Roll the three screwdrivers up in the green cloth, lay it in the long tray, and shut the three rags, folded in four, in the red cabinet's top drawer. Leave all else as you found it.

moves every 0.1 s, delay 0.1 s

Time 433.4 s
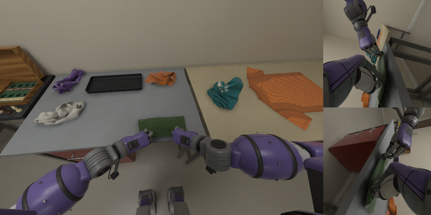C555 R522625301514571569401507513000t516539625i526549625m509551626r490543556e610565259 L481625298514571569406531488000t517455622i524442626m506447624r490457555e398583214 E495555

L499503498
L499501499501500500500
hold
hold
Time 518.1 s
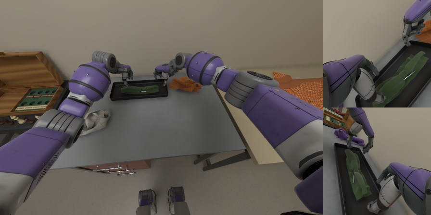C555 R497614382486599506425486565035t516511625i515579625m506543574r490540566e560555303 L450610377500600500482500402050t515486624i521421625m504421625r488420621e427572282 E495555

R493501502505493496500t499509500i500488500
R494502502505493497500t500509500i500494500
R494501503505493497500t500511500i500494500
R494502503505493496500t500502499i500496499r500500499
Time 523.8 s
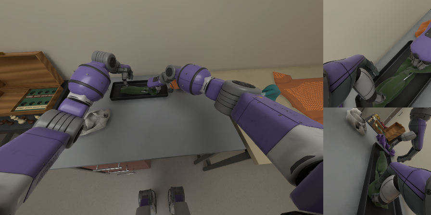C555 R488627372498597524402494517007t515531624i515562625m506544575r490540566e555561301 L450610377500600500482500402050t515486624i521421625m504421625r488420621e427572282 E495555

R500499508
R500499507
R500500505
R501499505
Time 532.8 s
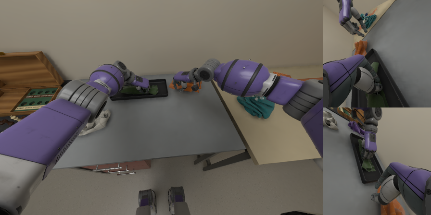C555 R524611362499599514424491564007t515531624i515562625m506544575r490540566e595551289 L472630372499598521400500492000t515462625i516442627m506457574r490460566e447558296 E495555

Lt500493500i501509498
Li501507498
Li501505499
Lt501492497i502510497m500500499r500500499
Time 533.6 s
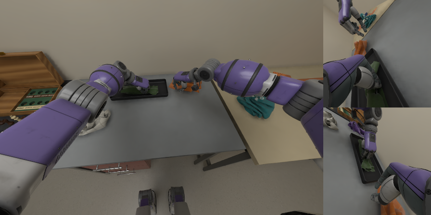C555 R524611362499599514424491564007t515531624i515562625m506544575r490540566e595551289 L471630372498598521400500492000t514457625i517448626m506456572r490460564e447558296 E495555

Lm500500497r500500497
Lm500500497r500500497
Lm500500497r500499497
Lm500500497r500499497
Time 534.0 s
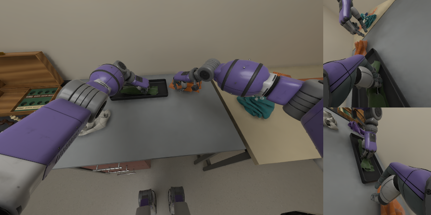C555 R524611362499599514424491564007t515531624i515562625m506544575r490540566e595551289 L472630373499598521400500492000t515456625i522449626m506456568r490460560e447557296 E495555

Li497514494m500500497
L498503499m500500497r500499498e501499500
L498501500m500499498e502497501
L499499501i500515494m500499498r500499499
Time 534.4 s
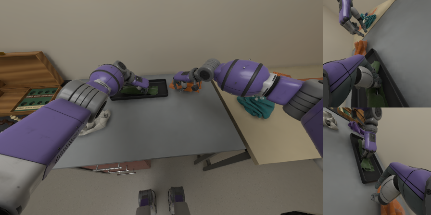C555 R524611362499599514424491564007t515531624i515562625m506544575r490540566e595551289 L471630372498598521400500492000t513456625i519449626m506456565r490458557e447557296 E495555

L500496501r500499499
L500494500t503488496i500512495
L500494499t504487496i501513495
L500495500t505485495i502515494
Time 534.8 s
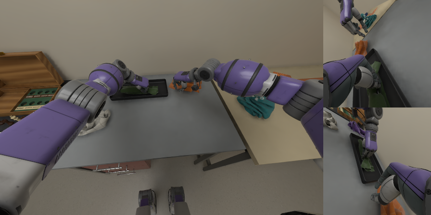C555 R524611362499599514424491564007t515531624i515562625m506544575r490540566e595551289 L471628372498598521400500492000t512456625i517448626m506455563r490457556e445558295 E495555

L500496500t505484495i503516494
L500496501
L500497500501499500500
L500496502502498499500t504485495i497512494
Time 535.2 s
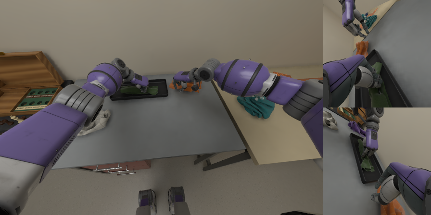C555 R524611362499599514424491564007t515531624i515562625m506544575r490540566e595551289 L471626372498598521400499492000t512454625i523453625m506455563r490457556e443560294 E495555

L499498503
L500497505501499500500i498511495
L501497505502499500500
L500498504
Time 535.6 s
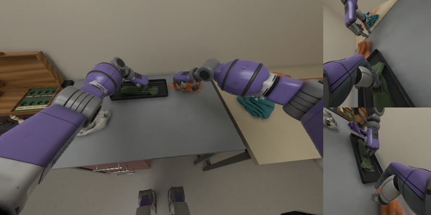C555 R524611362499599514424491564007t515531624i515562625m506544575r490540566e595551289 L471625374498597522400500490000t508453624i518454624m506454563r490457556e442561294 E495555

L499499503501499500500
L500500503
hold
hold
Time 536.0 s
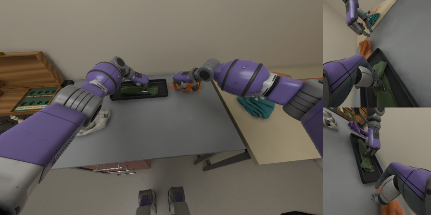C555 R524611362499599514424491564007t515531624i515562625m506544575r490540566e595551289 L471624375498597524401500489000t510453624i521455624m506454563r490457556e443560294 E495555

hold
hold
hold
hold
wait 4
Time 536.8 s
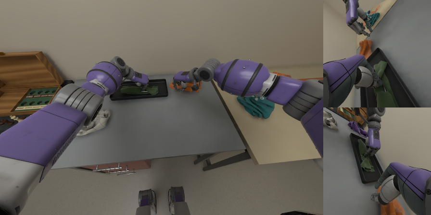C555 R524611362499599514424491564007t515531624i515562625m506544575r490540566e595551289 L471624376498597524401500489000t510453624i521455624m506454563r490457556e443560294 E495555

hold
hold
hold
hold
hold
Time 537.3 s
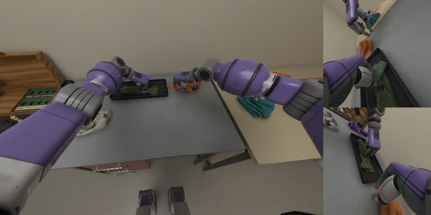C555 R524612362499599514424491564007t515531624i515562625m506544575r490540566e595551289 L471624376498597524401500489000t510453624i521455624m506454563r490457556e443560294 E495555

hold
hold
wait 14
L499495499500497499500t506488496
L499489497500494498500t506499499i498500499m500500502r500501503
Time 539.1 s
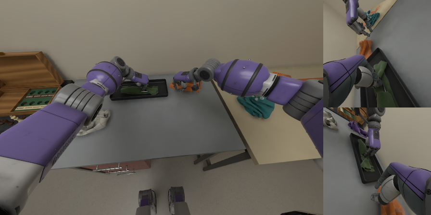C555 R524612362499599514424491564007t515531624i515562625m506544575r490540566e595551289 L471624376498597524401501489000t510453624i521455624m506454563r490457556e443560294 E495555

L498486495500492498500t506514501i497484502m500502505r500501506
L498485495501491498500t505524501i497476502m500502507r500502509
L499489496501489497500t505524501i497475502m500500506r500502507
L499493496502487495500t502517500i497482500m500500506
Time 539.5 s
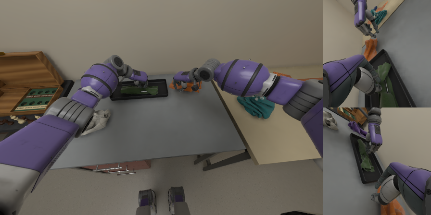C555 R524611362499599514424491564007t515531624i515562625m506544575r490540566e595551289 L470618374497597525403504476007t514469625i518438626m506456569r490459563e435567289 E495555

L498496496503486495500m500500502r500500502
L497496496504485495500m500500502
L497496496504485495500m500500502
L498497496504485494500
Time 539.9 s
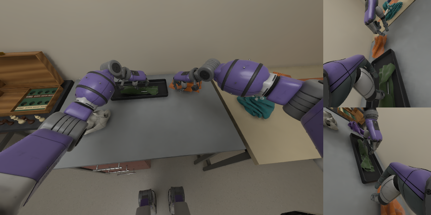C555 R524612362499599514424491564007t515531624i515562625m506544575r490540566e595551289 L469616372499596529411512457024t515480625i515426625m506456573r490460566e428574281 E495555

L497498497504485494500m500501501
L497498497504485495500
L497498497504485495500
L498498496504484495500
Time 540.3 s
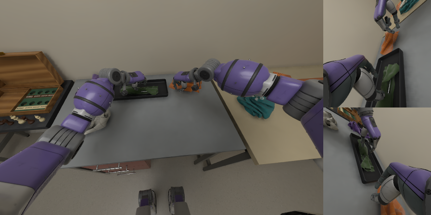C555 R524612362499599514424491564007t515531624i515562625m506544575r490540566e595551289 L468615371499594534424521439025t514481625i515426625m506457574r490460566e425581274 E495555

L497499497504485495500
L497499497504485495500
L497500497504485495500
L497500498504485495500
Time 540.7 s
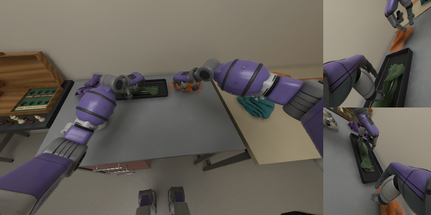C555 R524612362499599514424491564007t515531624i515562625m506544575r490540566e595551289 L467614370499592539442531425024t515481625i515426625m506457574r490460566e426587267 E495555

L498500499503488496500
L498500499502491498500
L499500499501495499500
hold
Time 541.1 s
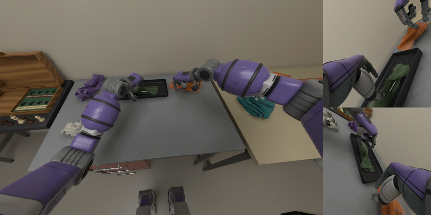C555 R524612362499599514424491564007t515531624i515562625m506544575r490540566e595551289 L466614369497591542456536418024t515481625i515426625m506457574r490460566e431592261 E495555

L500500500
hold
Lt501500500
Lt516494500i500492500m500500505r500501501
Lt541473492i501469497m498489532r500500518
Lt550452477i507445483m497446551r497477546
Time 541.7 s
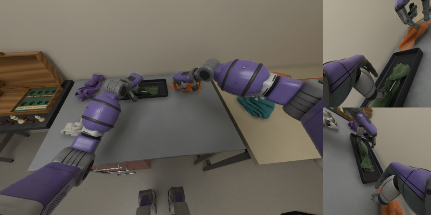C555 R524612362499599514424491564007t515531624i515562625m506544575r490540566e595551289 L466614369497591542456536418024t525478625i515420626m506457578r490460568e432593261 E495555

Lt534438461i509448476m498402527r493426546
Lt503441456i509469480m500405492r493400511
Lt487462472i505488490r496424484
Lt488484488i503493493m501489492r500476488
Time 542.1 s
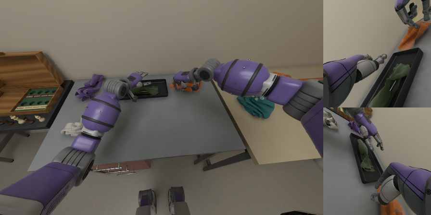C555 R524612362499599514424491564007t515531624i515562625m506544575r490540566e595551289 L466614369497591542456536418032t568407580i525363603m504355611r483373613e432593261 E495555

Lt496499501i498506506m500507505r500498498
Lt497513509i491536524m499543520r501521512
Lt489527513i490571528m500587502r504569509
Lt477539508i495578514m502590465r507591475
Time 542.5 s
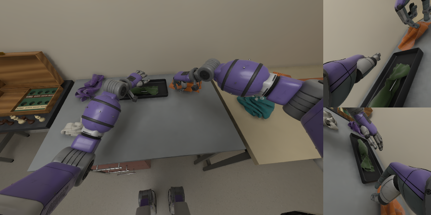C555 R524612362499599514424491564007t515531624i515562625m506544575r490540566e595551289 L466614369497591542456536418009t557406583i519382618m503381623r484377613e432593261 E495555

Lt469542496i500551501m503555450r506567450
Lt476530492i501522497r503525456
Li500506499
Lt495506499i500503499m500501497r500500494
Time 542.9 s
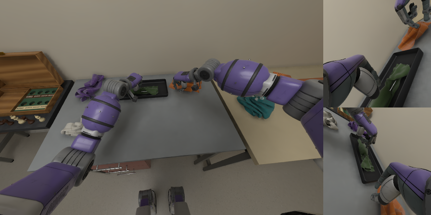C555 R524612362499599514424491564007t515531624i515562625m506544575r490540566e595551289 L466614369497591542456536418000t525451582i516447626m506456576r490460570e432593261 E495555

L500500501500499500500t499502499
L502500505499496499500t499502500i500503499m500500499
L504501510497493497500i500500501e511497510
L506501514495489495500i500499500e512493515
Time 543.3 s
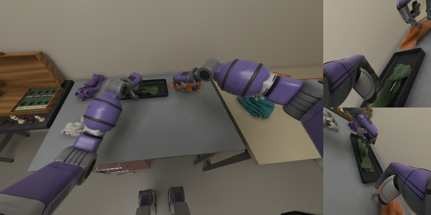C555 R524611362499599514424491564007t515531624i515562625m506544575r490540566e595551289 L466614371496591541460536416000t522456580i517453624m506456575r490460566e433593262 E495555

L507502516494487494500i500499500e514491518
L507503516494485494500i500502500e515491518
L506505513494485494500i500503499e513491517
L504505511494485493500i500501500e511491515
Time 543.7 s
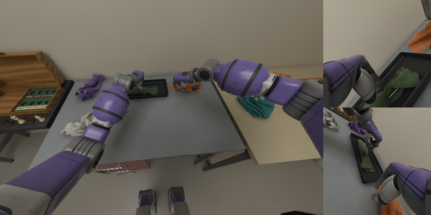C555 R524612362499599514424491564007t515531624i515562625m506544575r490540566e595551289 L469616377497595532480531407000t521456581i517452624m506456574r490460566e439589269 E495555

L502506509494486494500e509490514
L502508506496491496500i500499501e505493510
L501510504498495498500e502495506
L500514503e501498502
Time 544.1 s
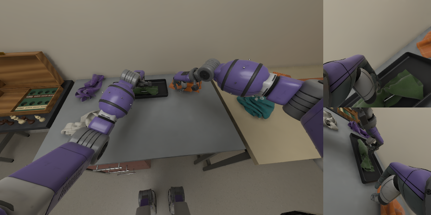C555 R524612362499599514424491564007t515531624i515562625m506544575r490540566e595551289 L470619380500597525498525403000t521456581i517453624m506456574r490460566e442586274 E495555

L500514502
L500511501500500500500
L501506500
L501503498
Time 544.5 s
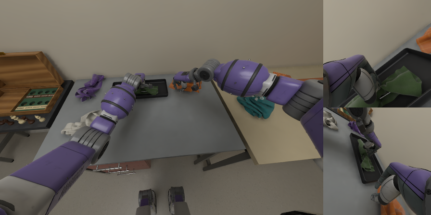C555 R524612362499599514424491564007t515531624i515562625m506544575r490540566e595551289 L470624381500597524499524403000t521456581i518454624m506456574r490460566e443585275 E495555

L500502495
L500501493
L500501492e492503495
L501500492e490502496
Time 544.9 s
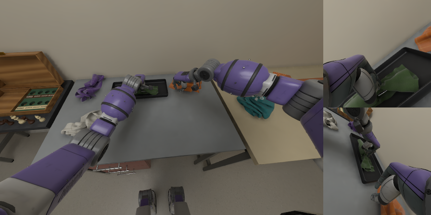C555 R524612362499599514424491564007t515531624i515562625m506544575r490540566e595551289 L470625378500597524499524403000t521456581i518454624m506456574r490460566e443587273 E495555

L500500491e491502496
L501501491e494503495
L500502492
L501503493
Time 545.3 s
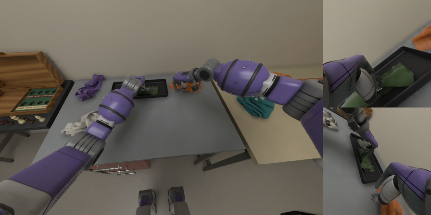C555 R524612362499599514424491564007t515531624i515562625m506544575r490540566e595551289 L471625375500597525499525403000t521456581i518454624m506456574r490460566e439588271 E495555

L501502494
L501503494
L500504494e493501497
L500504494e491499499
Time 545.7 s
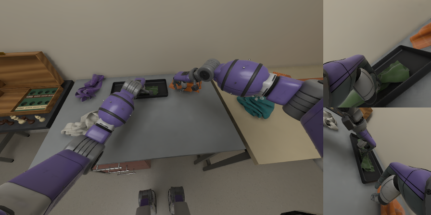C555 R524612362499599514424491564007t515531624i515562625m506544575r490540566e595551289 L471626372500597525499525403000t521456581i518454624m506456574r490460566e439589269 E495555

L500503496e492499499
L501503496
L500503497
L500503498
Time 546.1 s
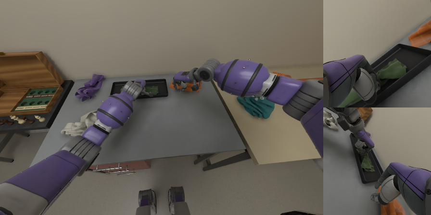C555 R524612362499599514424491564007t515531624i515562625m506544575r490540566e595551289 L471627370500597524499524403000t521456581i518454624m506456574r490460566e436589268 E495555

L500503499
hold
hold
hold
L500498499
